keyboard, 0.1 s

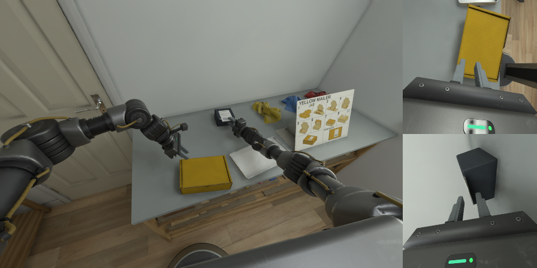R 187 620 710, -47 16 87, 2 99 -17, 28. L -71 540 387, 49 87 5, 11 0 -99, 22. Base. Head -11 46. Camera 1519, 0 72 69, 100 0 0

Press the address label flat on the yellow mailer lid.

R> a3 f1 w4 x28
